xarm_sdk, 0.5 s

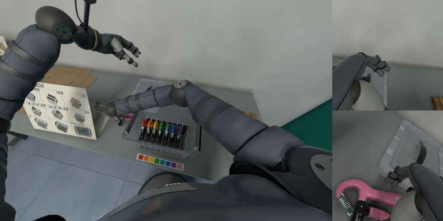R 569 134 39, 4 14 -99, 91 -41 -2, 74, tips 15 2 125, 24 92 126, 6 91 126, -10 41 66, -22 39 60. L 567 -1 389, -17 -68 -71, -98 16 8, 75, tips 15 -2 124, 24 -92 125, 6 -92 125, -10 -40 66, -21 -39 60. Base. Camera 122 -17 621, 57 -14 -81, -24 -97 0
right.set_servo_cartesian([568.6, 134.3, 38.9, -178.7, -8.0, 65.5])
right.set_gripper_position(658)
right.move_thumb(15.4, 2.3, 124.5)
right.move_index(24.0, 91.8, 125.5)
right.move_middle(5.9, 91.4, 125.7)
right.move_ring(-10.0, 40.5, 65.9)
right.move_little(-21.5, 38.8, 59.8)
left.set_servo_cartesian([566.6, -1.5, 389.3, 173.7, -44.5, -94.7])
left.set_gripper_position(666)
left.move_thumb(15.1, -1.8, 124.3)
left.move_index(24.0, -92.2, 125.3)
left.move_middle(6.4, -91.8, 125.3)
left.move_ring(-10.0, -40.0, 65.7)
left.move_little(-21.2, -39.4, 59.6)
base.move(0.0, 0.0, 0.0)

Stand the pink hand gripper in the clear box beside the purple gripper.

right.set_servo_cartesian([568.5, 134.3, 16.1, -178.9, -8.1, 65.3])
right.set_gripper_position(662)
right.move_thumb(15.5, 2.0, 124.5)
right.move_index(24.0, 92.0, 125.5)
right.move_middle(5.8, 91.6, 125.7)
right.move_ring(-10.0, 40.4, 65.1)
right.move_little(-20.9, 38.9, 59.1)
left.set_servo_cartesian([566.1, -1.3, 389.3, 173.7, -44.5, -94.7])
left.set_gripper_position(668)
left.move_thumb(15.1, -2.0, 124.3)
left.move_middle(5.8, -91.9, 125.1)
left.move_ring(-10.0, -39.9, 65.7)
left.move_little(-20.8, -39.5, 59.7)
